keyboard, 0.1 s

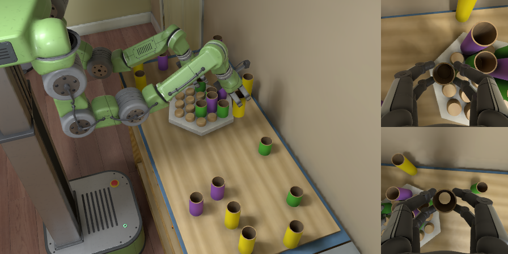R 176 977 1050, 42 89 19, 42 0 -91, 29, tips 19 -22 146, 18 23 146, -18 23 146, -18 -22 146. L 39 1071 1258, 40 91 13, 23 3 -97, 35, tips 19 25 146, 18 -27 147, -18 -27 146, -18 25 146. Base. Camera 1165, 0 74 68, 100 0 0

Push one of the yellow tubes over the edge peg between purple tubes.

R> a6 r9 w13 x14 L> d1 r12 w4 z21 thumb -1 2 0 ring 0 1 0
